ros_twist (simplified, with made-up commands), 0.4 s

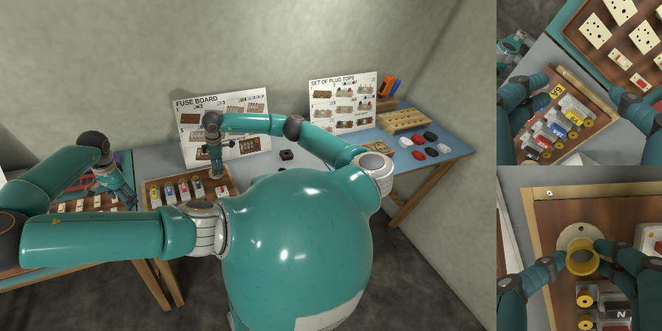R 426 99 81, -1 -1 -100, -100 -1 1, 24, tips 0 -20 145, 12 22 146, -12 21 146. L 300 440 172, 1 0 -100, 75 66 1, 61, tips 0 40 145, 12 -39 146, -12 -38 146. Base. Camera -278 267 856, 63 -28 -72, -35 -93 6

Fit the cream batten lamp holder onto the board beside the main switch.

right_twist: {linear: {x: 0.001, y: 0.000, z: -0.021}, angular: {x: 0.00, y: 0.03, z: 0.01}}
right_gripper: {position: 0.009}
right_thumb: {thumb_x: 0.000, thumb_y: 0.000, thumb_z: 0.000}
right_index: {index_x: 0.000, index_y: 0.000, index_z: 0.000}
right_middle: {middle_x: 0.000, middle_y: 0.000, middle_z: 0.000}
left_twist: {linear: {x: 0.000, y: 0.000, z: 0.000}, angular: {x: 0.00, y: 0.00, z: 0.00}}
left_gripper: {position: 0.062}
left_thumb: {thumb_x: 0.000, thumb_y: 0.000, thumb_z: 0.000}
left_index: {index_x: 0.000, index_y: 0.000, index_z: 0.000}
left_middle: {middle_x: 0.000, middle_y: 0.000, middle_z: 0.000}
cmd_vel: {linear: {x: 0.000, y: 0.000}, angular: {z: 0.000}}
